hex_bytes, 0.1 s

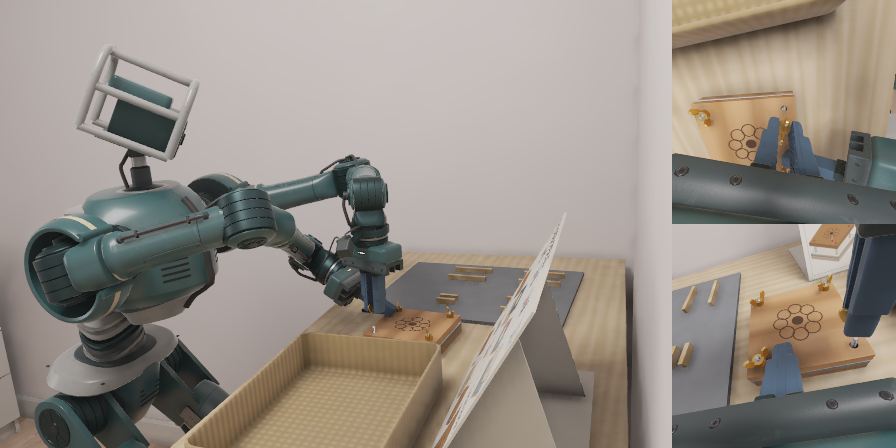R 64 444 1154, 75 50 -43, -50 -1 -87, 0. L 35 409 1090, -2 100 2, -68 -2 73, 13. Base. Camera 493, -2 22 97, 100 9 0

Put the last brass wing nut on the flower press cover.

7CB7FE8268057EF811FFF8067FD811800800800FFF800800800
